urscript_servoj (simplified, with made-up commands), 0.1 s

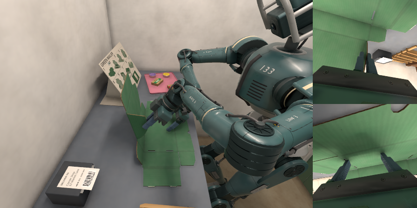R joints 77 29 -109 122 -152 84 -75, 426 -73 18, 62 0 -78, 0 100 0, 90. L joints 98 33 -101 111 53 -76 87, 534 98 159, 64 1 -77, -2 100 0, 9. Torso joints 338. Base. Camera 505 595 615, -2 -81 -58, -100 1 2
right: servoj([1.3408, 0.5010, -1.9002, 2.1347, -2.6564, 1.4678, -1.3030])
right: rq_move(46)
left: servoj([1.7021, 0.5750, -1.7673, 1.9436, 0.9322, -1.3207, 1.5175])
left: rq_move(234)
set_torso([0.338])
set_base([0.000, 0.000, 0.0000])

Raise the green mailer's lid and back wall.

right: servoj([1.3349, 0.5009, -1.9100, 2.1165, -2.6511, 1.4424, -1.3196])
left: servoj([1.6936, 0.5635, -1.7638, 1.8944, 0.9308, -1.3006, 1.4927])
left: rq_move(186)
set_base([0.000, 0.000, -0.0002])
